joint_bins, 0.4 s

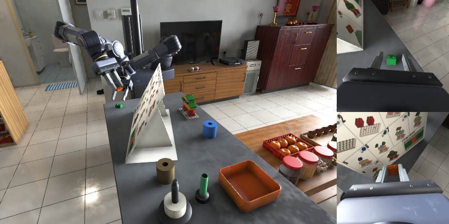R joints 49 49 67 79 127 -55 -21, 622 -287 201, 45 32 -83, 59 -81 1, 31. L joints -20 88 47 100 35 -68 106, 409 -263 53, 66 -46 -59, -57 -82 0, 54. Torso joints 477. Base. Camera 1443 -394 483, -81 35 -47, 40 91 -2

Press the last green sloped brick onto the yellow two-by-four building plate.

128 128 128 128 128 128 128 1 129 134 124 122 122 132 129 126 128 128 128 128
